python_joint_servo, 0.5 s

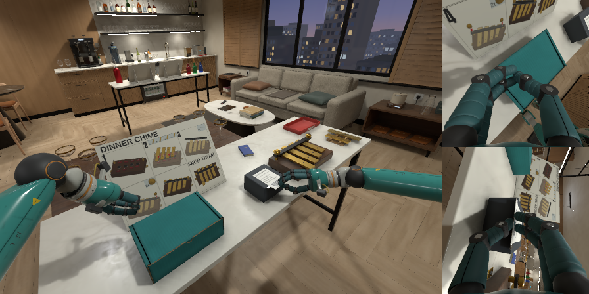R joints 18 76 -16 94 -16 32 80, 539 -351 882, 68 70 -24, 17 17 97, 0, tips 0 -9 146, 12 6 147, -12 5 147. L joints 81 51 -35 79 -93 81 -83, 631 138 967, 21 -50 -84, -56 -77 32, 0, tips 0 4 145, 12 -6 146, -12 -4 147. Torso joints 433. Base. Camera 163 134 1366, 75 -45 -49, -53 -85 -4
right.servo_j([0.306, 1.333, -0.274, 1.636, -0.277, 0.554, 1.404])
right.gripper.move(0.000)
right.move_thumb(0.000, -0.009, 0.146)
right.move_index(0.012, 0.006, 0.147)
right.move_middle(-0.012, 0.005, 0.147)
left.servo_j([1.415, 0.889, -0.615, 1.377, -1.624, 1.419, -1.448])
left.gripper.move(0.000)
left.move_thumb(0.000, 0.004, 0.145)
left.move_index(0.012, -0.006, 0.146)
left.move_middle(-0.012, -0.004, 0.147)
torso.move(0.433)
base.move(0.000, 0.000, 0.000)

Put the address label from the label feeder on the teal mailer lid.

right.servo_j([0.171, 1.455, -0.116, 1.758, -0.226, 0.525, 1.473])
right.move_thumb(0.000, -0.002, 0.143)
right.move_index(0.012, 0.000, 0.145)
right.move_middle(-0.012, 0.001, 0.145)
left.servo_j([1.413, 0.888, -0.616, 1.375, -1.625, 1.418, -1.449])
left.move_thumb(0.000, 0.002, 0.144)
left.move_index(0.012, -0.005, 0.145)
left.move_middle(-0.012, -0.001, 0.146)
torso.move(0.434)
